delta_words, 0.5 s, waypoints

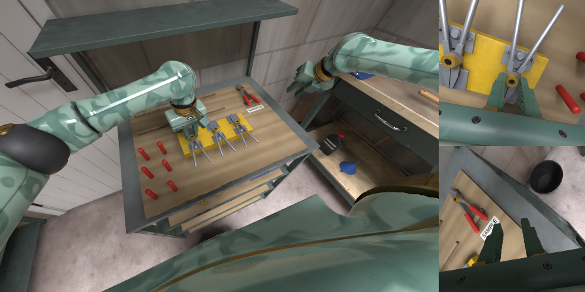R 291 358 498, -21 86 45, 92 33 -20, 29. L -97 407 318, -1 100 0, -86 0 -51, 19. Base. Camera 482, 0 83 56, 100 0 0

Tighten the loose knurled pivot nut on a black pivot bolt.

R tipaway 0 L right 2 down 1 near 1 cw 60 close 8
